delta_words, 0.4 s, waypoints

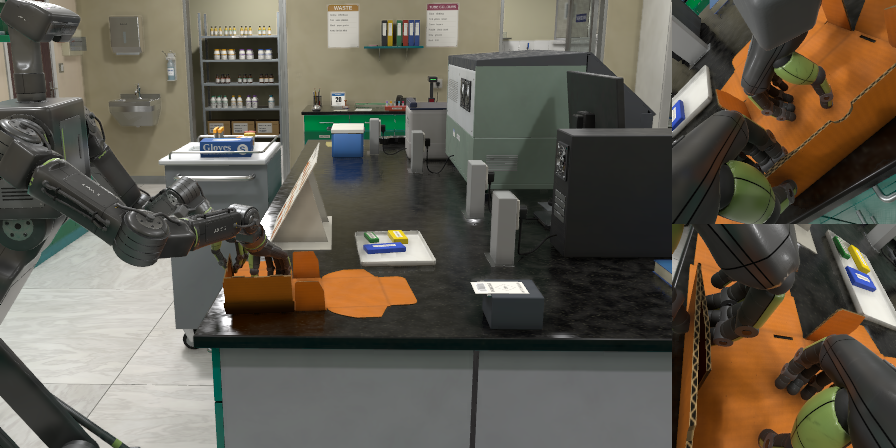R -181 583 1671, 0 100 1, 48 -1 88, 41, tips 15 16 124, 21 71 125, 4 74 125, -12 76 122, -27 78 109. L -275 552 1721, 3 100 0, -100 3 5, 3, tips 14 -42 121, 20 -61 125, 4 -58 123, -12 -58 122, -28 -60 109. Base. Camera 600, 0 25 97, 100 1 0

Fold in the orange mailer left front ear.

R left 3 down 18 near 4 tipaway 0 close 15t500507500i500502500m500500501r500500500l500500500 L down 3 near 1 cw 1 open 5t501503500i501497500m500497500r500497500l500497500 B500500500
